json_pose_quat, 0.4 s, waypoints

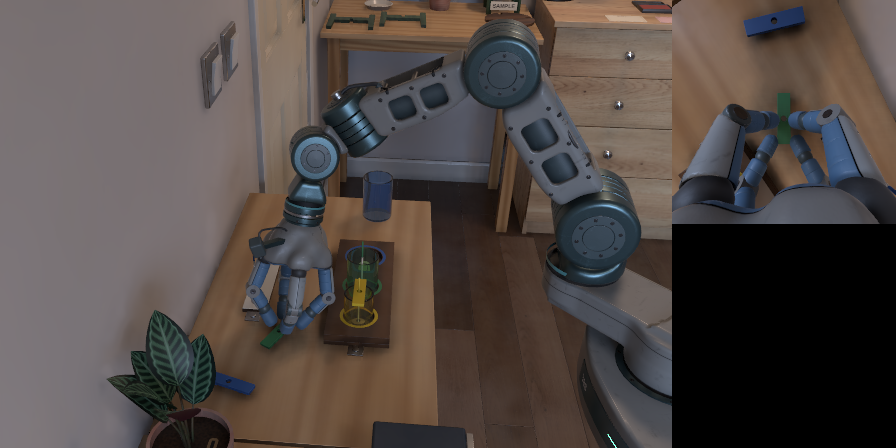R 600 -151 30, 19 22 -96, 11 -97 -21, 27, tips 0 -21 157, 21 0 157, 0 25 157, -24 0 157. Base. Camera 571 705 714, -5 -85 -52, -100 5 0
{"arm": {"position": [0.600, -0.151, 0.030], "rotation": [0.109, -0.988, -0.047, -0.099], "gripper": 0.027, "thumb": [0.000, -0.021, 0.157], "index": [0.021, 0.000, 0.157], "middle": [0.000, 0.025, 0.157], "ring": [-0.024, 0.000, 0.157]}, "base": [0.000, 0.000, 0.000]}

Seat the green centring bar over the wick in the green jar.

{"arm": {"position": [0.565, -0.180, 0.091], "rotation": [0.116, -0.982, -0.119, -0.090], "gripper": 0.009, "thumb": [0.000, -0.020, 0.156], "index": [0.018, 0.000, 0.155], "middle": [0.000, 0.018, 0.155], "ring": [-0.018, 0.000, 0.155]}}
